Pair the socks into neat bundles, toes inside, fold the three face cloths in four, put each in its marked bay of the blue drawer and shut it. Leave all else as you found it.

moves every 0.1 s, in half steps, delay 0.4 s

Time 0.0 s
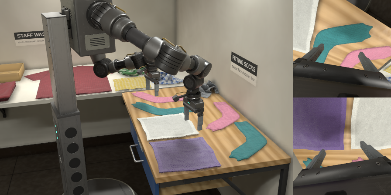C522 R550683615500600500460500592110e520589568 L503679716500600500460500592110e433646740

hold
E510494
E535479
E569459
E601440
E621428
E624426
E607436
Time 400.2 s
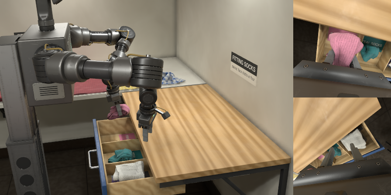C522 R496677578496598521470518407050e498583508 L457697677519598504520500402038e467603725

L498566500500500498500
L498566498500502498497
L500568498
L502568500500500498496e468544509
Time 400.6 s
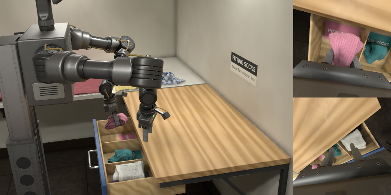C522 R496677578496598521470518407050e498583508 L454711676521598504520500402041e463616725

L504566500e464544511
L504554500500500498503e458544515
L502544500
L502530500
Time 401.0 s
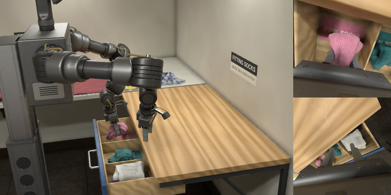C522 R496677578496598521470518407050e498583508 L454725676521598505520501402037e456626727

L502518500
hold
hold
hold
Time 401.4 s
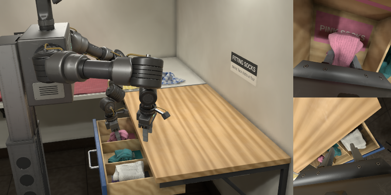C522 R496677578496598520470518407050e498583508 L455734676522597505520501402040e450633729

hold
L500500500
L500500500500500500515
hold
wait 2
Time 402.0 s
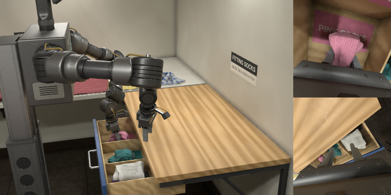C522 R496677578496598520470518407050e498583508 L455735676522597505520500402040e450634729

L500502500500500500517
hold
hold
hold
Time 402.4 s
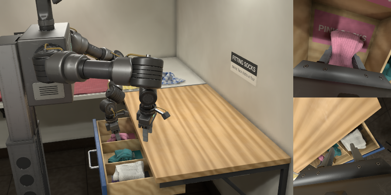C522 R496677578496598521470518407050e498583508 L455735676522597505520500402055e450634729

L500500500498500500518
hold
L498500500500500500500
hold
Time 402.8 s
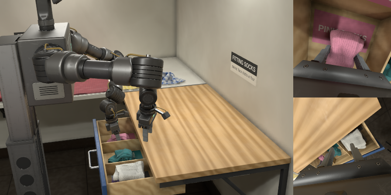C522 R496677578496598521470518407050e498583508 L455735676522597505520500402078e450634729

L500500500500500500518
hold
hold
hold
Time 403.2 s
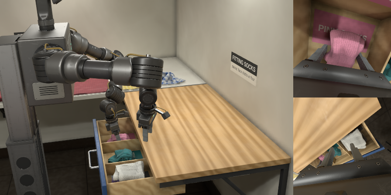C522 R496677578496598520470518407050e498583508 L455736676522597504520500402090e450634729

L500498500
L500490498
L500474498
L500454500
L500438502
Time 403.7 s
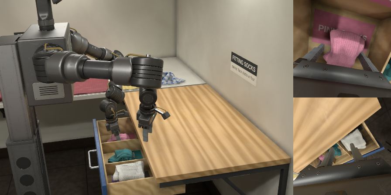C522 R496677578496598520470518407050e498583508 L455736676522597504520500402108e450634729

L500434500
L502434500500500502500
L502434500500500504500
L502432502500500506500e540446485
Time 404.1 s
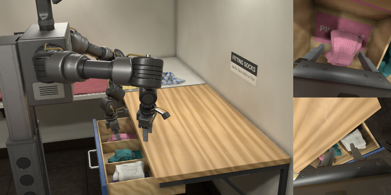C522 R496677578496598520470518407050e498583508 L455729676522597504520500402108e452630730

L504434504500500506500e540438487
L506440504500500506500e530444491
L504456502
L502474502500500504500
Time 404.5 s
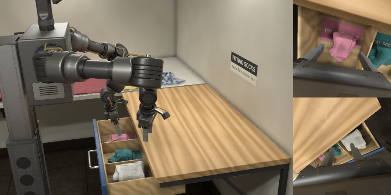C522 R496677578496598520470518407050e498583508 L455715676521598504520499402108e458621729

L500490502
hold
hold
L494500490500500500497
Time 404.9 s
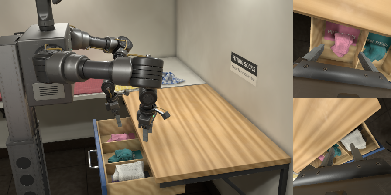C522 R496677578496598521470518407050e498583508 L456704676518598503520500402108e462612728

L489500480500500502487
L475502459500500506500e544496435
L466502443500500508485e558494408
L460502435500500508500e555504395
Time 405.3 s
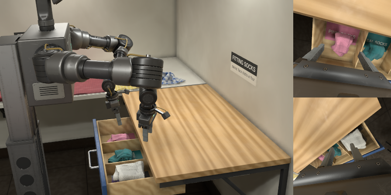C522 R496677578496598520470518407050e498583508 L456704677517599503520500402108e463612728

L458504433498500510490e539512401
L458504433498500510500e537504395
L458504435498500508491e533502391
L458504435498500508500e521508395
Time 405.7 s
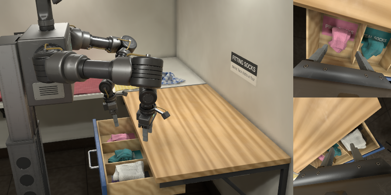C522 R496677578496598520470518407050e498583508 L451704668513599503520500402085e472612711

L458506433500500508492
L458506435500500506500e507514396
L456504437498500504491e505500384
L456504437498500504500e497498386
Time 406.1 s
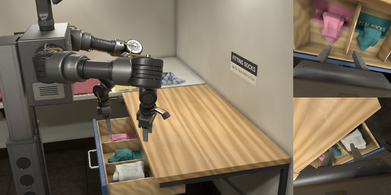C522 R496677578496598520470518407050e498583508 L442705654507600501520500402066e479614690

L458506437500500504488e489510398
L460510435500500504500
L466516437498500504494
L481536451
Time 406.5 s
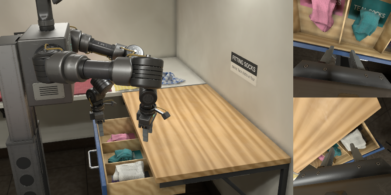C522 R496677578496598520470518407050e498584508 L433706641504600501520500402049e480615667

L495552468500500502500
L502550486
L504534494e489534524
L502516498
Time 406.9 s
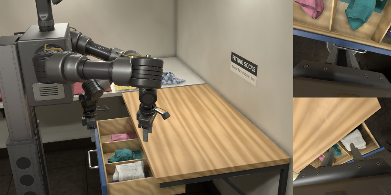C522 R496677578496598521470518407050e498584508 L426709628501600500520500402030e476620654

hold
L500500500
hold
hold
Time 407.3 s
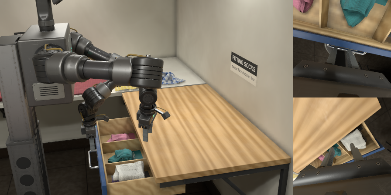C522 R496677578496598521470518407050e498583508 L426718625500600501520501402030e473627657

L502500502
L506500502
L510500502500500498500
L516500502500500496500
L522500505500500494500
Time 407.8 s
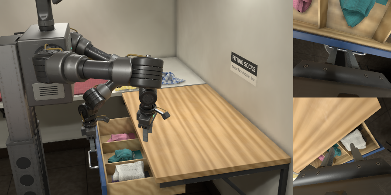C522 R496677578496598521470518407050e498584508 L426718625500600500520500402030e473627658

L526502507502500492500
L540502509502500490500
L548502509502500488500
L554504511502500486500
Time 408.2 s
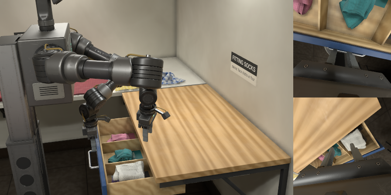C522 R496677578496598521470518407050e498584508 L428718625502600500520500402030e474627659

L554504511504500484500
L556504511504500482500
L554504511504500482500
L556506511502500482500
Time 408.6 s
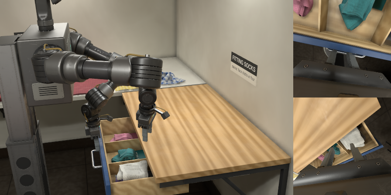C522 R496677578496598521470519407050e498583508 L434718627507600501520500402030e475625660

L558506512502500482500
L558506514505500480500
L558504514505500480500
L556504511504500482500
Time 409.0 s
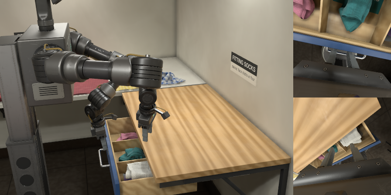C522 R496677578496598521470519407050e498584508 L444718628518598504520500402030e476623659

L556504511502500482500e502492494
L556504511502500484500
L554504511502500486500
L554504513504500486500
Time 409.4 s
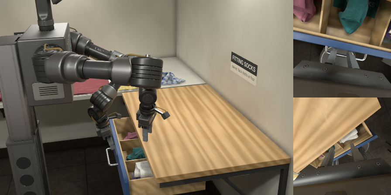C522 R496677578496598521470519407050e498584508 L453719630529596506520500402030e476622658

L554502513502500486500e501504520
L556502513502500488500e499510532
L556502513502500488500e501508532
L554502513502500488500
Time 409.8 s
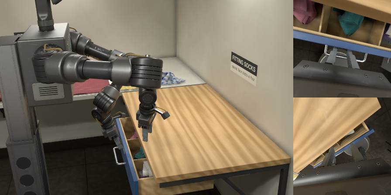C522 R496677578496598521470518407050e498584508 L463719632538592508520500402030e477621658

L548502511502500488500
L544502511502500490500
L538502509502500492500e498506518
L534502509502500492500e497510522
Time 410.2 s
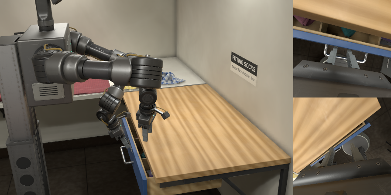C522 R496677578496598521470518407050e498584508 L472720634545589509520500402030e477622664

L526502507e496512518
L520502507500500494500e498506512
L516502504e498504508
hold
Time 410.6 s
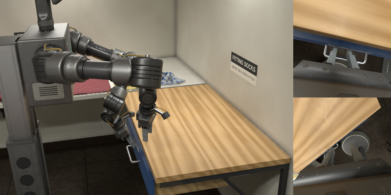C522 R496677578496598521470519407050e498583508 L479720636549586510520500402030e477622667

hold
hold
hold
hold
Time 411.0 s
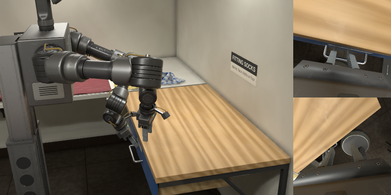C522 R496677578496598521470519407050e498584508 L481720636552585510520500402030e477623668

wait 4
L496498500500500500504
L484494500500500504520
L458484497498500510500
L442470496498500514530e507480480
L440454506495500520500e520442483
L451444519495500526510e528420513
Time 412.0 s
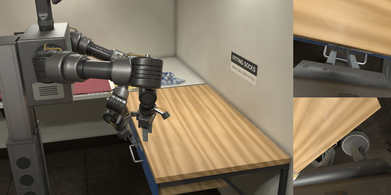C522 R496677578496598521470518407050e498583508 L481720636551585510520500402030e476623668

L461438529495500528500e525422545
L467438533495500526509
L469438537495500526500
L471438541495500526503
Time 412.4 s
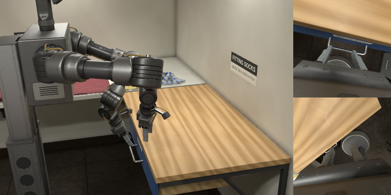C522 R496677578496598521470518407050e498584508 L471713637542591508520499402068e480614667

L475440547495500524500
L481446554495500522503
L486452560495498520500
L492456566498498518500
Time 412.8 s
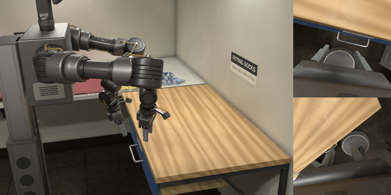C522 R496677578496598521470518407050e498584508 L464700644525597505520500402083e483601681

L496460568498500516500
L500464566498500516503
L503474550498500512500
L501486534498500508500
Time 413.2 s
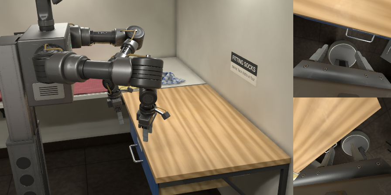C522 R496677578496598521470518407050e498584508 L460689655510599502520500402086e480591702

L502494516
hold
hold
hold
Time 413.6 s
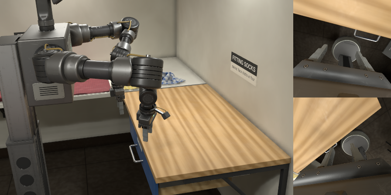C522 R496677578496598520470518407050e498584508 L460683666501600500520500402089e473585719

hold
L498506490500500498497e511496480
L499512478502500496489e521508463
L501522456502500490500e532522435
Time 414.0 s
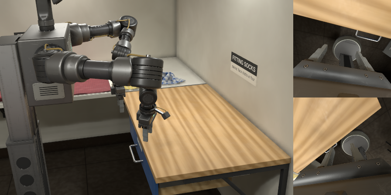C522 R496677578496598521470518407050e498584508 L461682668500600500520500402089e472584720

L504534438502500486488
L506544430504500482500
L510546430504500482490
L514552434505500480500
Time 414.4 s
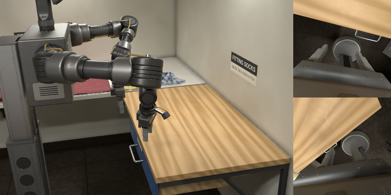C522 R496677578496598520470518407050e498583508 L460684665502600501520500402078e475586713

L518554442503500480490
L523558447505500476500
L529562453505500474491
L533564457505500472500
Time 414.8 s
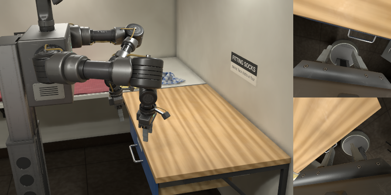C522 R496677578496598521470518407050e498584508 L462693651514599503520500402059e482596691

L537564463505500470492
L543562473507502470500
L548558483507502470500e477550443
L544540495505500476500e483534468
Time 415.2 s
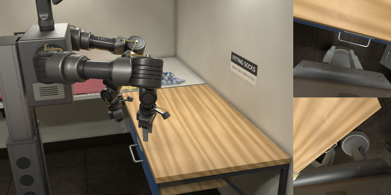C522 R496677578496598520470518407050e498584508 L467705640530595506520500402040e481609673

L532522503502500484500
L518510506
L510504504500500498497e500510518
L508502502e499512524
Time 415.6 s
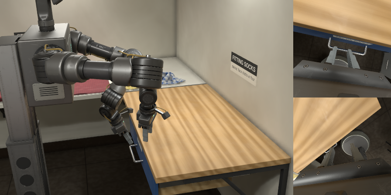C522 R496677578496598521470518407050e498583508 L476717635548587510520500402032e477620661

L510502502e499510524
L514502504e501502520
L514502504
L512500502
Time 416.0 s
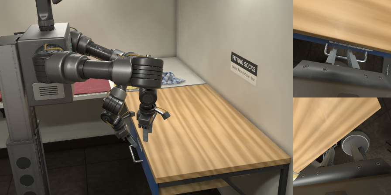C522 R496677578496598521470518407050e498584508 L480719636552585511520500402029e477622664

L516500502
L518502504e502498514
L516502504e498506518
Le498506514
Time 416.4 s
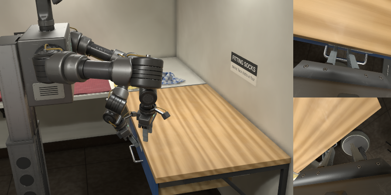C522 R496677578496598521470518407050e498584508 L481720636552585511520500402029e477622667

hold
hold
hold
hold
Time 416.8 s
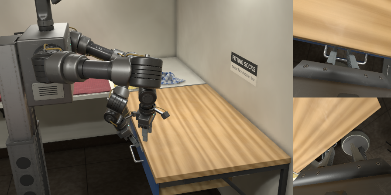C522 R496677578496598521470519407050e498583508 L482720636551585510520500402029e477623669

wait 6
L504500502500500500504
L492496500500500502518
L464486495500500506500
L436476492498500510527e503490470
L434460502496500518500e517452476
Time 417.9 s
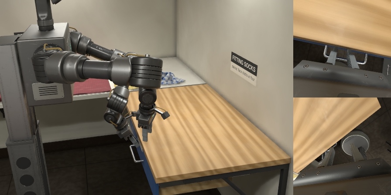C522 R496677578496598521470519407050e498583508 L482720636551585510520500402029e477623669

L445446519495500524509e528426507
L459438529495500528500
L465434533495500528510e525420557
L469434537495500526500e518422565
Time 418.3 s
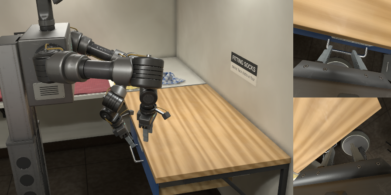C522 R496677578496598521470518407050e498583508 L472715636544589509520500402061e478619665

L469434541495500526503e512426580
L473440547495500524500e503436594
L481444553495500522503
L486450562495500520500
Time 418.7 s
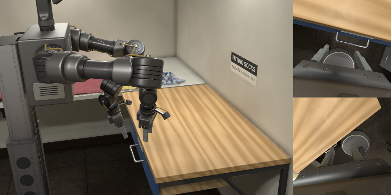C522 R496677578496598520470518407050e498583508 L465702642528596505520500402080e483604675

L492454566495500520503
L496460568498500518500
L500464566498500516500
L501472552498500512500
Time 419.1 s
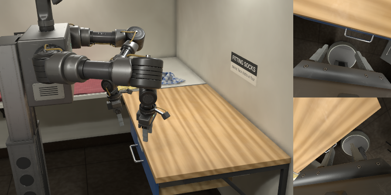C522 R496677578496598521470518407050e498584508 L461691653513599502520500402086e482592695

L501484534498500508500
L502494516
hold
hold
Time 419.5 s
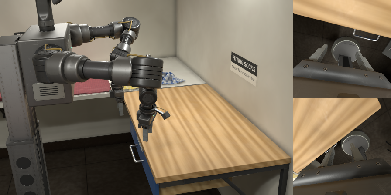C522 R496677578496598521470518407050e498584508 L460683666502600500520500402089e474584716

hold
hold
hold
hold
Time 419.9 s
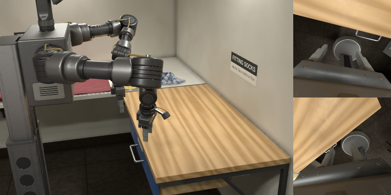C522 R496677578496598521470518407050e498584508 L461683668500600500520500402089e472583719

hold
hold
hold
hold
